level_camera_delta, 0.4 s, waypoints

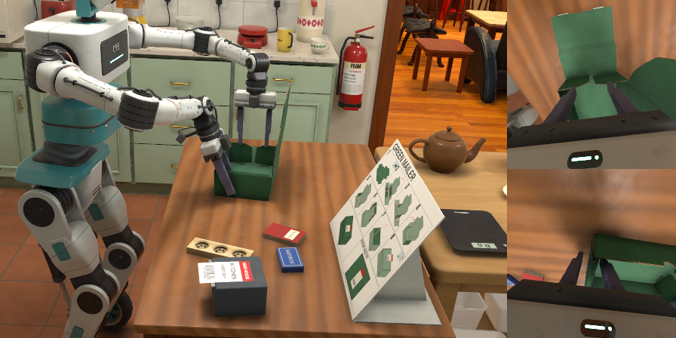R -27 781 1589, 39 92 -4, 13 -1 99, 41. L 35 725 1820, 0 99 -11, 99 -1 -15, 76. Base. Camera 1614, 2 41 91, 100 -5 0

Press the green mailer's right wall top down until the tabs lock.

R500505496499500502460 L500515502500500502502 B500500500
